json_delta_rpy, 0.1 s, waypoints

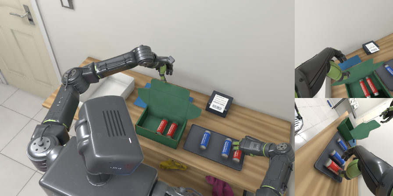R 524 -424 86, 37 12 -92, 3 99 14, 39, tips 15 20 124, 23 74 126, 6 74 126, -10 40 66, -21 39 60. L 606 3 338, 5 -26 -96, -100 2 -5, 39, tips 15 -20 124, 24 -74 125, 6 -74 125, -10 -40 66, -21 -39 59. Base. Camera -195 -221 1114, 62 24 -75, 39 -92 2

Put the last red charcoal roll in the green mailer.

{"right": {"position": {"x": -0.1, "y": -2.9, "z": -2.3}, "rotation": {"roll": -0.3, "pitch": 0.1, "yaw": -0.1}, "thumb": {"thumb_x": 0.3, "thumb_y": -0.2, "thumb_z": 0.2}, "middle": {"middle_x": 0.0, "middle_y": -0.1, "middle_z": 0.0}, "ring": {"ring_x": -0.1, "ring_y": -0.2, "ring_z": -0.9}, "little": {"little_x": 0.2, "little_y": 0.0, "little_z": 0.1}}, "left": {"position": {"x": -0.2, "y": 0.3, "z": 0.1}, "rotation": {"roll": 0.2, "pitch": -0.7, "yaw": -0.1}, "grip": 0.40, "thumb": {"thumb_x": 0.1, "thumb_y": 0.0, "thumb_z": 0.0}, "index": {"index_x": 0.0, "index_y": 0.5, "index_z": -0.5}, "middle": {"middle_x": 0.0, "middle_y": -0.1, "middle_z": 0.1}, "ring": {"ring_x": -0.2, "ring_y": -0.3, "ring_z": 0.6}, "little": {"little_x": 0.2, "little_y": -0.1, "little_z": -0.3}}}
